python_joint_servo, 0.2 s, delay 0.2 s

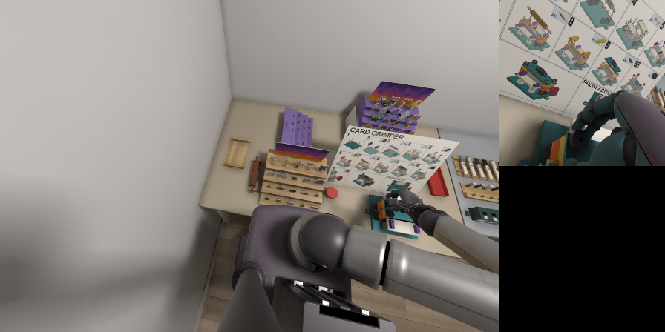R joints 105 61 41 113 -1 -2 -68, 300 -370 117, 1 0 -100, 95 -30 1, 31, tips 15 27 125, 25 73 126, 6 73 127, -10 40 66, -22 39 60. Torso joints 867. Base. Camera 3 162 881, 42 8 -90, 19 -98 0
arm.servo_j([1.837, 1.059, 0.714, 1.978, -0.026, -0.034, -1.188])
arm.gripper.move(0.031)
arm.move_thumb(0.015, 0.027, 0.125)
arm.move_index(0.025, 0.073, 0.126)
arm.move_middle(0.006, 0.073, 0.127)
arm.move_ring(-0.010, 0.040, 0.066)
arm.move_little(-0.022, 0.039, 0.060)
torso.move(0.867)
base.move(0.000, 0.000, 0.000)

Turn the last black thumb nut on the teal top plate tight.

arm.servo_j([1.762, 1.069, 0.685, 1.879, -0.008, 0.017, -1.157])
arm.gripper.move(0.016)
arm.move_index(0.022, 0.060, 0.123)
arm.move_middle(0.006, 0.058, 0.122)
arm.move_little(-0.021, 0.039, 0.060)
base.move(0.000, 0.000, -0.001)
